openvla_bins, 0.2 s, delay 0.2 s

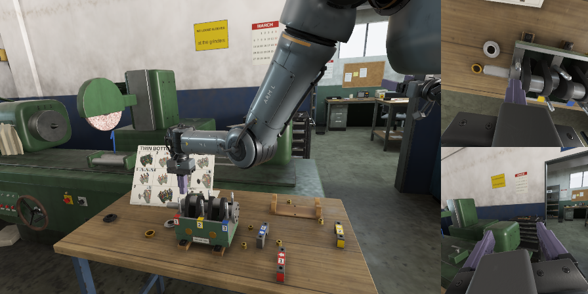R 644 -240 843, -15 -45 88, 98 -18 8, 80. L -140 162 873, 5 96 27, 96 3 -29, 0. Base. Camera 1370, -5 -96 -28

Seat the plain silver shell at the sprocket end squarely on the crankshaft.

128 128 128 128 128 128 217 128 136 130 128 128 128 0 128 128 128
